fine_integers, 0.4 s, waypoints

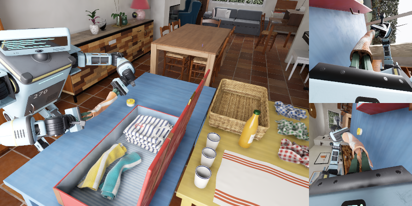R 522 -84 130, -1 94 -34, 43 -31 -85, 8. L 522 113 131, -1 -94 -34, -45 -30 84, 9. Base. Camera 1163 -676 740, -35 77 -54, 90 43 4
52181,-8385,12974,-18826,-4374,-2886,836,52223,11268,13118,18778,-4516,3082,925,0,0,0

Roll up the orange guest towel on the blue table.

52159,-8400,12991,-18831,-4336,-2863,427,52224,11337,13135,18797,-4462,3000,529,-5,-15,0
